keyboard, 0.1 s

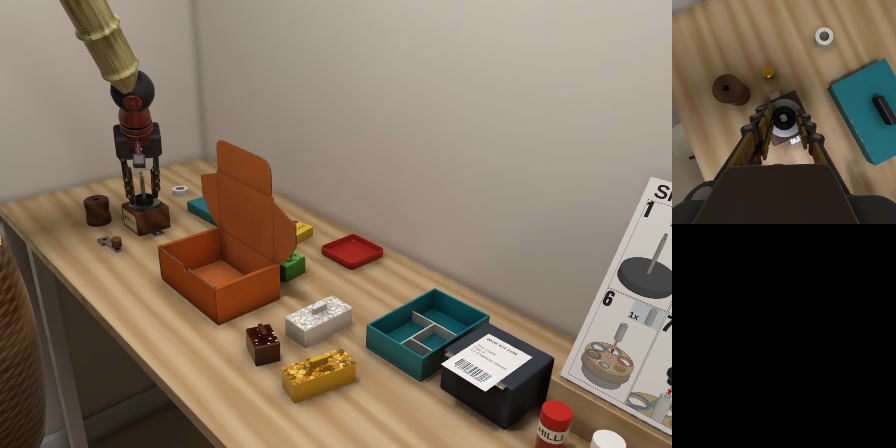R -428 533 1290, -14 91 38, 94 1 33, 36. Base. Camera 625, 1 43 90, 100 -2 0

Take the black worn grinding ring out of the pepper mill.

> r7 x35
